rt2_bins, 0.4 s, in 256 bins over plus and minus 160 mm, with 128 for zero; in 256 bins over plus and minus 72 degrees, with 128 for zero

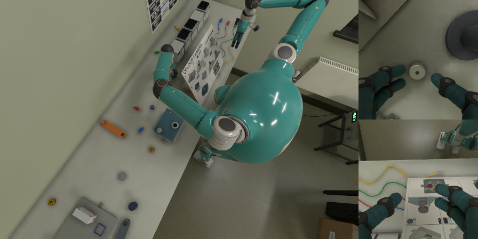R 300 -355 241, -1 0 -100, -25 97 1, 49, tips 0 -34 145, 12 33 147, -12 32 147. L 547 -10 36, 0 0 -100, 53 85 0, 37, tips 0 28 145, 12 -26 147, -12 -27 147. Base. Camera 58 498 969, 23 -31 -92, -77 -64 2

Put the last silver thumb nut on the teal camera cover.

0 128 128 128 128 128 128 154 128 128 128 128 128 128 128 128 128 129 129 117 128 128 128 180 128 128 128 128 128 128 128 128 128 128 128 128
